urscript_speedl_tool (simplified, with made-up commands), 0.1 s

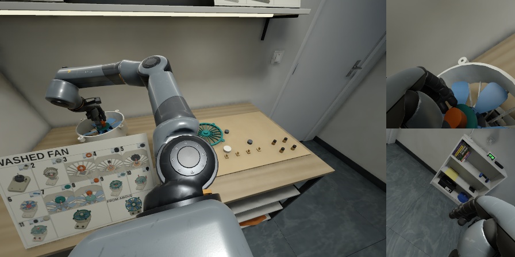R 438 286 -252, 0 100 0, 97 0 25, 96, tips 17 -13 122, 29 106 123, 6 107 125, -18 107 121. L -459 384 515, 3 100 0, 35 -1 -94, 34, tips 17 -20 124, 26 -71 125, 6 -70 124, -13 -40 61. Base. Head 76 40. Camera 553, 0 64 77, 100 0 0

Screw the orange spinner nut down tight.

right: speedl(in_tool([0.000, 0.000, 0.000, 0.00, 0.00, 0.00]), a=5)
right: rq_move(0)
right: set_thumb([0.000, 0.000, 0.000])
right: set_index([0.000, 0.000, 0.000])
right: set_middle([0.000, 0.000, 0.000])
right: set_ring([0.000, 0.000, 0.000])
left: speedl(in_tool([-0.005, 0.002, 0.000, 0.03, -0.01, -1.85]), a=5)
left: rq_move(171)
left: set_thumb([0.000, -0.030, 0.000])
left: set_index([0.002, 0.021, 0.000])
left: set_middle([0.000, 0.023, 0.000])
left: set_ring([0.000, 0.000, 0.015])
set_base([0.000, 0.000, 0.00])
set_head([0.00, 0.00])
